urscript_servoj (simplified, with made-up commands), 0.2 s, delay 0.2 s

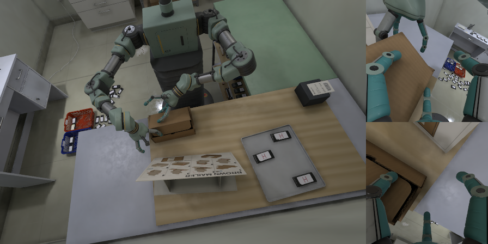R joints 85 36 -77 79 -129 116 -90, 578 -218 941, -1 14 -99, 7 -99 -14, 130, tips 0 -73 146, 63 37 146, -63 37 146. L joints 98 17 -115 122 14 -41 -114, 451 -157 983, 37 -84 -40, -49 -54 69, 117, tips 0 68 146, 58 -32 146, -57 -33 147. Torso joints 328. Base. Camera 924 43 1785, -43 -7 -90, 12 98 -13
right: servoj([1.4911, 0.6361, -1.3375, 1.3849, -2.2434, 2.0298, -1.5740])
right: rq_move(21)
right: set_thumb([0.000, -0.073, 0.146])
right: set_index([0.063, 0.037, 0.146])
right: set_middle([-0.063, 0.037, 0.146])
left: servoj([1.7096, 0.2955, -1.9988, 2.1339, 0.2397, -0.7140, -1.9916])
left: rq_move(45)
left: set_thumb([0.000, 0.068, 0.146])
left: set_index([0.058, -0.032, 0.146])
left: set_middle([-0.057, -0.033, 0.147])
set_torso([0.328])
set_base([0.000, 0.000, 0.0000])

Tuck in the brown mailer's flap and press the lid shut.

right: servoj([1.5175, 0.5994, -1.3526, 1.2935, -2.2351, 2.0280, -1.6337])
right: rq_move(19)
right: set_thumb([0.000, -0.074, 0.146])
right: set_index([0.064, 0.037, 0.146])
right: set_middle([-0.063, 0.036, 0.147])
left: servoj([1.7301, 0.3063, -2.0069, 2.0454, 0.2873, -0.5038, -1.9722])
left: rq_move(35)
left: set_thumb([0.000, 0.069, 0.146])
left: set_index([0.060, -0.039, 0.146])
left: set_middle([-0.058, -0.035, 0.146])
